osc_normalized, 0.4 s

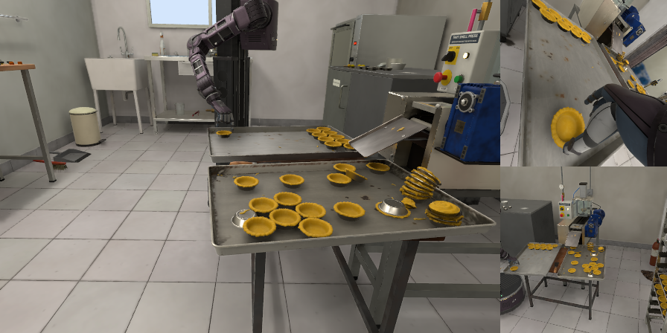R 19 -384 53, 0 0 -100, 97 -26 0, 51, tips 12 -3 104, 12 83 105, 5 37 62, -9 34 56, -18 33 50. Base. Camera 561 -1525 359, -32 87 -37, 94 35 2

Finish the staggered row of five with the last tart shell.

[-0.039, -0.006, -0.016, 0.002, -0.003, 0.015, -0.26, 0.000, 0.000, 0.000, 0.000, 0.000, 0.000, 0.000, 0.000, 0.000, 0.000, 0.000, 0.000, 0.000, 0.000, 0.000, 0.000, 0.000, 0.000]
